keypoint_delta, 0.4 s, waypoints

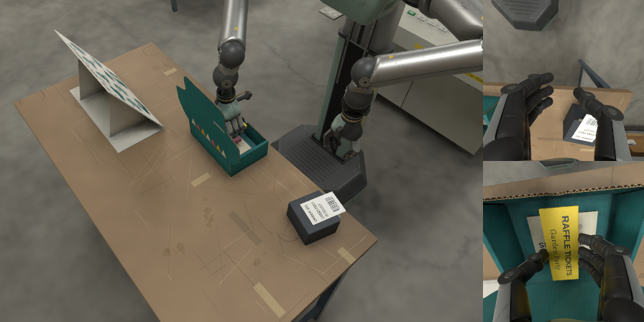R -43 967 888, 0 100 1, 61 1 -79, 45, tips 0 -32 145, 23 30 146, 0 30 146, -23 30 146. L 319 922 759, 0 100 0, 63 0 -78, 31, tips 0 25 145, 23 -24 146, 0 -24 146, -23 -24 146. Base. Camera 1053, 1 79 61, 100 -1 0

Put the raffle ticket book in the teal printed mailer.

R500536500509500488492500511t500516496i500490498m500490498r500489498 L499500500504500497498500504t500500500i500500500m500499501r500500500 B500500500
